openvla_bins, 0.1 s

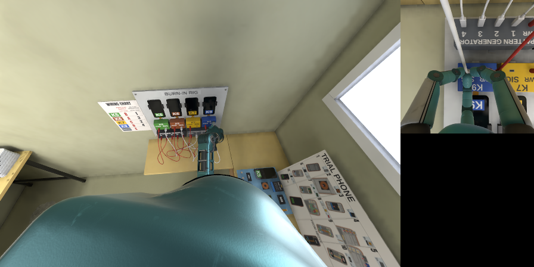R 80 -44 854, -4 -45 89, -88 -41 -25, 2, tips 0 -13 152, 12 7 151, -1 0 143. Base. Head 22 57. Camera 909, 0 -54 -84

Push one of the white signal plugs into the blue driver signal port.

128 128 128 128 128 128 11 128 128 128 128 128 128 128 128 128 128 128 128 128 128
